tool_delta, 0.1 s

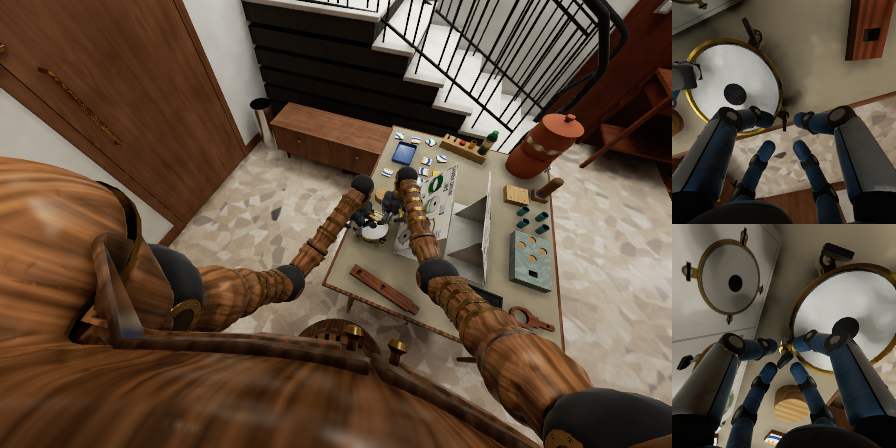R 274 940 593, 1 100 0, -70 1 72, 34, tips 0 -27 179, 32 -1 178, 0 27 179, -27 0 179. L 93 903 521, 0 100 0, 7 0 -100, 45, tips 0 32 178, 33 0 178, 0 -33 179, -33 0 179. Base. Camera 1018, 0 86 50, 100 0 0

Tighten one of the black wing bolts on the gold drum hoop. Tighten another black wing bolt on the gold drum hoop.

R500500500500500451501t500500500i497501501m500501500r500500500 L500500500500500500501t500499500i501500500m500500500r500500500 B500500500
